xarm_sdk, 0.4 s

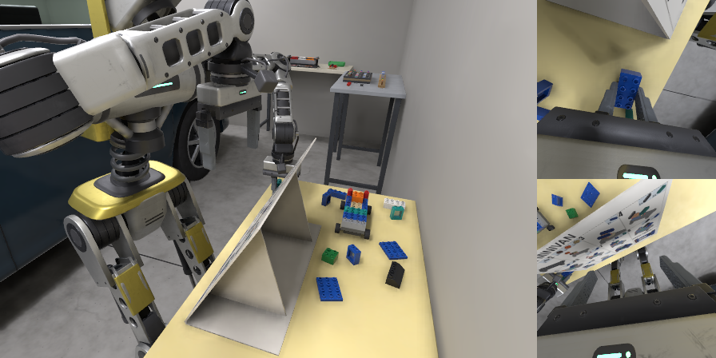R 340 -36 321, 0 0 -100, 0 -100 0, 110. L 234 326 27, 0 0 -100, -96 -27 0, 30. Base. Camera 676 -440 532, -48 75 -45, 84 55 3
right.set_servo_cartesian([339.9, -35.5, 321.0, -180.0, 0.0, -0.1])
right.set_gripper_position(850)
left.set_servo_cartesian([234.3, 326.5, 26.9, 179.8, 0.1, -74.1])
left.set_gripper_position(235)
base.move(0.0, 0.0, 0.0)

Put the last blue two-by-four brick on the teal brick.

right.set_servo_cartesian([339.8, -35.6, 321.1, -180.0, 0.0, -0.1])
left.set_servo_cartesian([312.8, 333.4, 56.5, 180.1, 0.1, -60.5])
left.set_gripper_position(141)
base.move(0.1, -0.1, 0.0)
